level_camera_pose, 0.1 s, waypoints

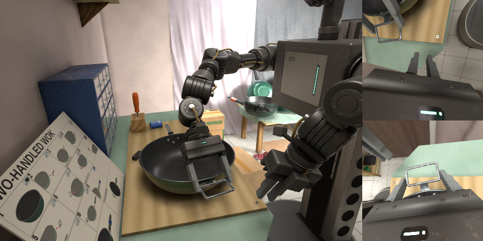R 68 373 489, 24 74 -63, -93 0 -36, 85. L 190 374 439, -37 89 25, 93 37 6, 20. Base. Camera 475, -2 36 93, 100 5 0
R517593372524574437407500464085 L548594360463589525593537506020 B500500500

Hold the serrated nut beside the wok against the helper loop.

R517593372524574437407500464075 L549595363473596508596527494020
